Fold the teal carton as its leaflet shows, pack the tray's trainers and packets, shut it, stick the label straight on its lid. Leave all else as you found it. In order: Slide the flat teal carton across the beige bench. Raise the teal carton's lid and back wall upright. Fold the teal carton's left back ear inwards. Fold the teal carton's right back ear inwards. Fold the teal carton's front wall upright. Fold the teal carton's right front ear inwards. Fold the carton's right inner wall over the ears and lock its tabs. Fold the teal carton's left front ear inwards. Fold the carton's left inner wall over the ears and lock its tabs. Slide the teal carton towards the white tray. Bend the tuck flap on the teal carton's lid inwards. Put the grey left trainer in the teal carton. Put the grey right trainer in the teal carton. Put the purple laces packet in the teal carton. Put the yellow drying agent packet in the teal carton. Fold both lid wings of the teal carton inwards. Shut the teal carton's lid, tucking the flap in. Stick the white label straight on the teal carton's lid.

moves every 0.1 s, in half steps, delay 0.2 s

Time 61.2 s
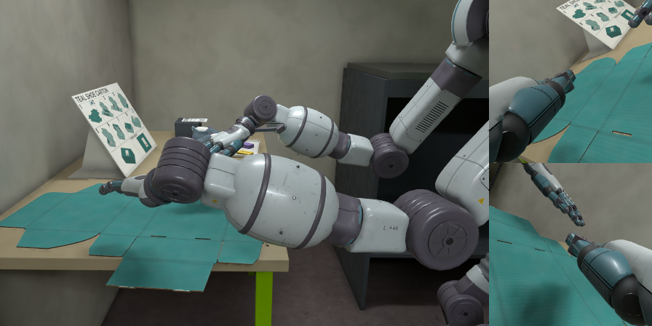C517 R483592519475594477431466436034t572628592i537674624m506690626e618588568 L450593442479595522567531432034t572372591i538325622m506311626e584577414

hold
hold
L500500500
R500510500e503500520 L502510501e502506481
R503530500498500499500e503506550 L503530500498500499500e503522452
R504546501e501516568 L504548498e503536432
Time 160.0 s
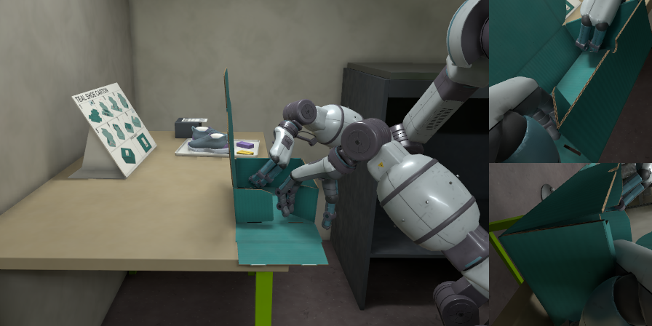C517 R512600543434575506498506400003t521546653i530569652m506569653e645587605 L541600476494600505578508438078t521491654i530390655m506394655e637608394

L513500430503524502500t500492500m500505500
L526500429506524505500t500498500m500504500e550472417
L550502427514524511500t500498500e593470413
L570506427521524516500t500500499i500502500e633462407
L577510431525522516500t501487498i500510500m500505499e651452413
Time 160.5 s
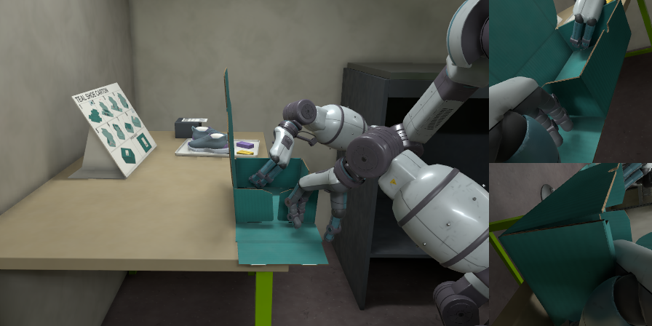C517 R512600543434575506498505400003t521546653i530569652m506569653e645587605 L547600457491599512562515423064t521481654i530390655m506404655e648601372

L569514435527520518500t500499500i500502500m500500499e647446431
L551526443530514517500i500503500m500499500
L534540448531508518500i500503500
L523548450534504518500t500502500i500508500
L519546452532502517500t500497500i500502500m500501500
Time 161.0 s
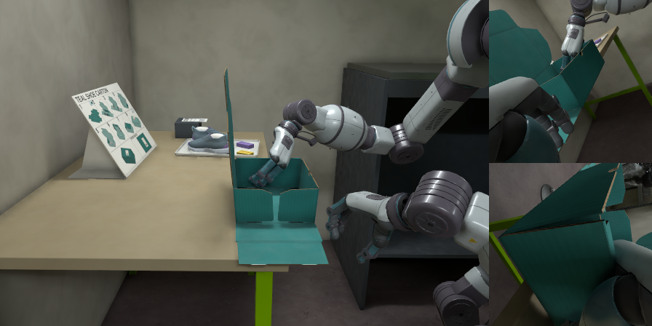C517 R512600543434575506498505400003t521546653i530569652m506569653e645587605 L562604443478590538545544422058t521479653i530396655m506405654e683589357

L510532470522500511500t501483497i500508499m500505499
Lt500501500i500502500m500499500
Li500504500m500498500
hold
hold
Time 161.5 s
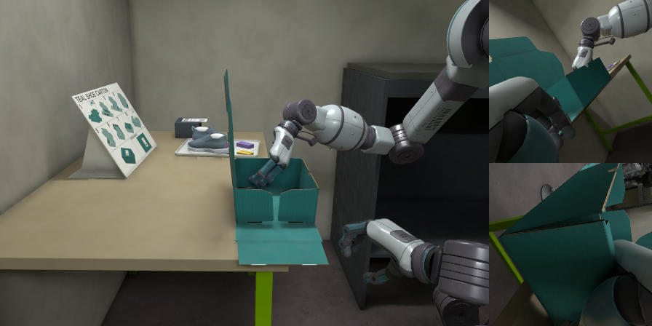C517 R512600543434575506498505400003t521546653i530569652m506569653e645587605 L564609437471580552540560430051t521476653i530403655m506406654e695587361

hold
L498538493512498507500e521522546
L496574485526498515500e531542588
L496594482534498518500
L490588483533498520500
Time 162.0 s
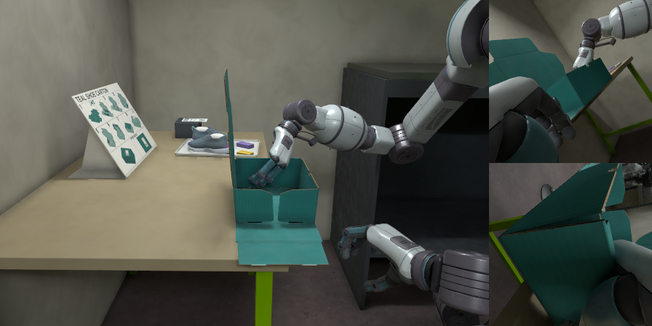C517 R512600543434575506498506400003t521546653i530569652m506569653e645587605 L564616435467574558537567436054t521479653i530405655m506405654e699592370

L480578487528498516500
L466558489523498512500
L443530492516500509500
L426510495509500504500
L418498496506500502500
